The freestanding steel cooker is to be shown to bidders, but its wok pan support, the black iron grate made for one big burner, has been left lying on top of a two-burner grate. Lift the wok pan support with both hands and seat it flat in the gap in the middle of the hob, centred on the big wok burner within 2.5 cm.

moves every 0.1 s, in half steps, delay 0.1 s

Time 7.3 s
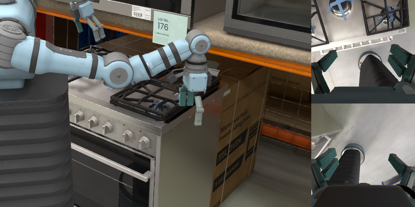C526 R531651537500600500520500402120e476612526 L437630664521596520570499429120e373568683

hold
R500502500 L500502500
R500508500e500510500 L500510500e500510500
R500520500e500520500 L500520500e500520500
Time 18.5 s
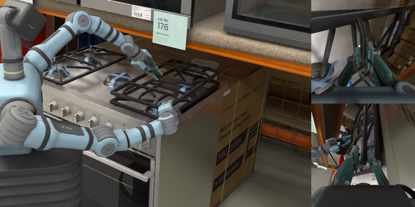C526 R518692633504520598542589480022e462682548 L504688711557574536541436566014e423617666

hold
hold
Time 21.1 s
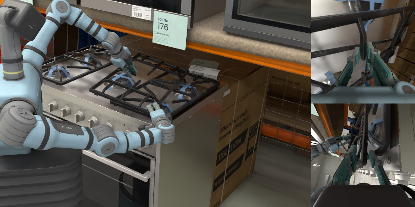C526 R504698634481512597530595494031e463682547 L475686708534580550538440570014e404609671

R508490470498500504500 L499482502500502500500
R514490449 L499476502501502503500
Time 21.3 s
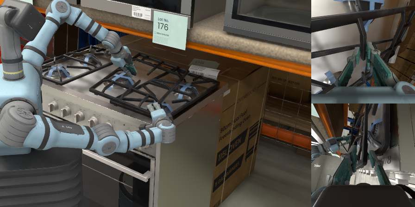C526 R505697632481513597529595493031e463683546 L475685709534581549539441570014e404609671

R521486428 L494476508
R524480418502500501514 L487478518504502502500
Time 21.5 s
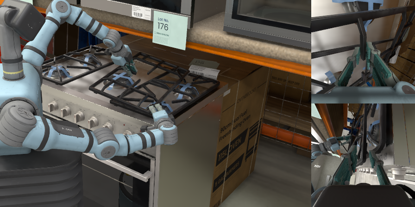C526 R507696625482513597529595492031e463686543 L475684710533582548542442570014e404609671

R524474414 L476482531503502499500
R523472416501498498525 L471484537504502497500
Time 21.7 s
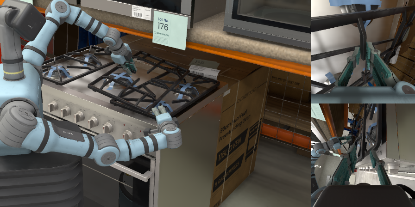C526 R511694616482513597528596492045e464688538 L474684713533582547544443569014e401610673

R520470423 L470486539504500497500
R517470433 L472486535504500497500
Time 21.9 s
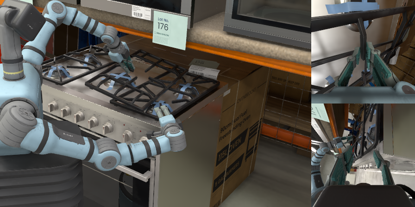C526 R513691609482514597529595492060e466688534 L471684717534582546545443569014e397613676

R514476449502500501500 L476488526504500497500
R508482466 L482488518
